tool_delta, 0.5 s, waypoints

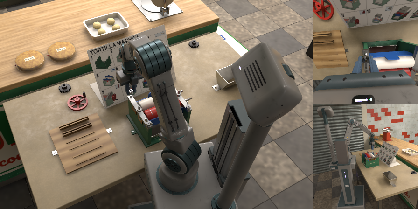R -72 1089 997, 0 100 0, 87 0 49, 20. Base. Camera 2103, 3 76 65, 100 -4 0

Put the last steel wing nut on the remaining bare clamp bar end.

R500501508500500501480 B500500500
